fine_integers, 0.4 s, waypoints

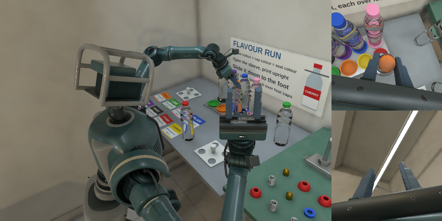R 332 -297 504, 1 1 100, 91 -42 0, 50. L 599 213 240, 55 -15 -82, -26 -96 0, 30. Base. Camera 71 -734 788, 14 84 -53, 96 -24 -13
33187,-29706,50395,-134,-92,-20085,5004,59941,21337,24032,29007,-3918,9100,3001,0,0,0

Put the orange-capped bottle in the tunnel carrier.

33144,-29719,50403,-128,-81,-20085,5004,56434,28621,24189,29005,-3926,9090,0,-4,-1,0
